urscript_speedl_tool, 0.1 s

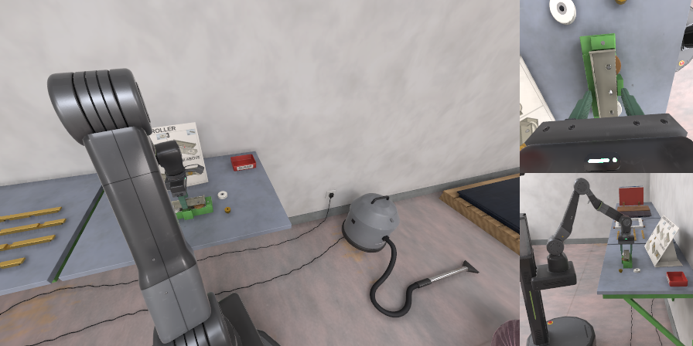R -303 565 562, 0 100 0, 27 0 -96, 54. Base. Camera 1503, 0 60 80, 100 0 0

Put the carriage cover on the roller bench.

speedl(in_tool([0.006, 0.006, 0.015, 0.00, 0.00, 0.00]), a=5)
rq_move(130)
set_base([0.000, 0.000, 0.00])
